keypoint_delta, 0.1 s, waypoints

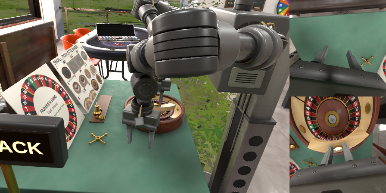R 75 432 807, 0 100 1, 100 0 -6, 31. L 12 439 539, 0 100 0, -95 0 30, 60. Base. Camera 557, 3 45 89, 100 -6 0

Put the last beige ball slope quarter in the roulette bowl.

R503507492530500495469500500 L500500501 B500500500
